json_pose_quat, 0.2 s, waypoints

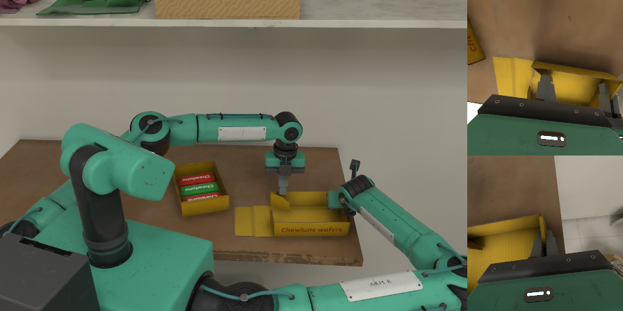R 699 -321 26, 64 25 -73, 36 -93 0, 7. L 653 -152 74, -1 2 -100, 35 -94 -2, 0. Base. Camera -427 -437 853, 80 32 -51, 37 -93 -2
{"right": {"position": [0.699, -0.321, 0.026], "rotation": [0.067, -0.914, -0.173, -0.362], "gripper": 0.007}, "left": {"position": [0.653, -0.152, 0.074], "rotation": [0.010, -0.984, -0.178, 0.004], "gripper": 0.000}, "base": [0.000, 0.000, 0.000]}

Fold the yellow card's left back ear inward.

{"right": {"position": [0.701, -0.322, 0.008], "rotation": [0.073, -0.903, -0.166, -0.389], "gripper": 0.008}, "left": {"position": [0.618, -0.113, 0.077], "rotation": [0.011, -0.984, -0.177, 0.004]}}
